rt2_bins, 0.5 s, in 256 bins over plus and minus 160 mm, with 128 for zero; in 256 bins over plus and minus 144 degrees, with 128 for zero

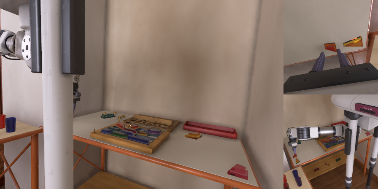R 704 335 61, 2 12 -99, -99 17 0, 40. Base. Camera -113 -375 297, 96 28 -10, 29 -96 6

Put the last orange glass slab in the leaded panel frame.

0 128 129 122 128 128 128 163 128 128 128
